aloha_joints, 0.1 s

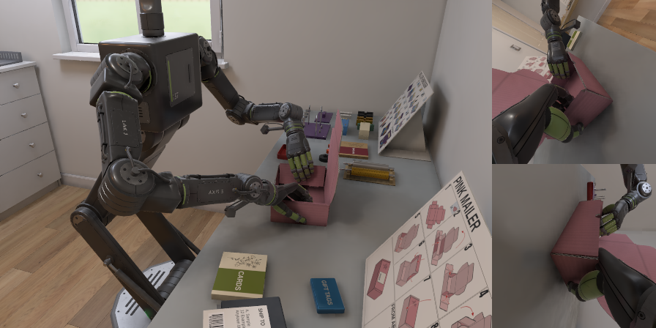R joints 46 50 -79 104 43 -16 -43, 492 -103 22, 73 10 -68, -8 100 5, 5, tips 13 37 123, 20 57 124, 4 58 124, -13 60 121, -27 60 110. L joints 18 35 -29 108 64 -61 -58, 447 111 41, 36 -11 -93, -9 98 -15, 32, tips 15 -25 123, 21 -74 125, 4 -71 125, -12 -69 122, -27 -71 109. Torso joints 421. Base. Camera 617 -973 590, -29 86 -42, 95 31 -1
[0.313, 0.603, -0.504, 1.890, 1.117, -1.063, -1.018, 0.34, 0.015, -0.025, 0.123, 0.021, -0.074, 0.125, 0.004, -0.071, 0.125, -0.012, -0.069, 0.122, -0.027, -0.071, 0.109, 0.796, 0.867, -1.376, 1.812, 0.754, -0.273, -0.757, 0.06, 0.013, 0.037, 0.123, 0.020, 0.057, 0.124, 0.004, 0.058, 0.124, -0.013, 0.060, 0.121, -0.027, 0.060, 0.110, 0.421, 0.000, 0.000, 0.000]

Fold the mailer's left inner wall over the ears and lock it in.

[0.325, 0.583, -0.559, 1.921, 0.917, -1.089, -0.920, 0.28, 0.015, -0.028, 0.123, 0.021, -0.070, 0.125, 0.004, -0.069, 0.125, -0.012, -0.067, 0.122, -0.027, -0.069, 0.109, 0.737, 0.856, -1.349, 1.778, 0.687, -0.233, -0.764, 0.00, 0.017, 0.049, 0.119, 0.020, 0.054, 0.123, 0.004, 0.056, 0.123, -0.013, 0.060, 0.121, -0.027, 0.058, 0.109, 0.420, 0.000, 0.000, 0.000]
